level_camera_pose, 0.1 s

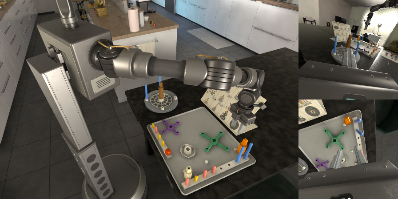R 401 713 618, -1 100 0, 33 0 -94, 38. L -186 765 1267, 88 0 -47, -47 0 -88, 0. Base. Camera 1753, -3 64 77, 100 5 0
R600678404499600500533500406038 L453691567588500453453500412000 B500500500

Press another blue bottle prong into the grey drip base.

R607685394500600500533500406038
